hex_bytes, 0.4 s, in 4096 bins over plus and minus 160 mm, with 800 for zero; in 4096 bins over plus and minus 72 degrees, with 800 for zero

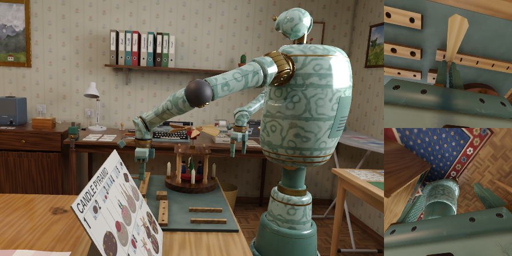R 277 397 1726, -1 100 0, 62 1 78, 110. L -177 393 1211, -1 100 0, -3 0 100, 7. Base. Camera 483, 1 15 99, 100 -5 0

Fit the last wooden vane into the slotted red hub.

800800800800800800000710A283EE8037F59F4FFF800800800
